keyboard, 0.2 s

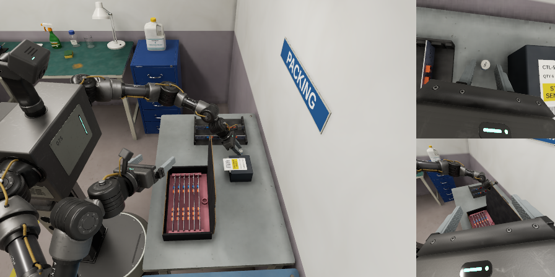R -152 606 500, 38 34 86, 92 -27 -29, 110. L 192 1045 941, 61 79 -8, -13 0 -99, 42. Base. Camera 1086, 1 71 70, 100 -2 0

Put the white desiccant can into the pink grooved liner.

L> d6 f7 s1
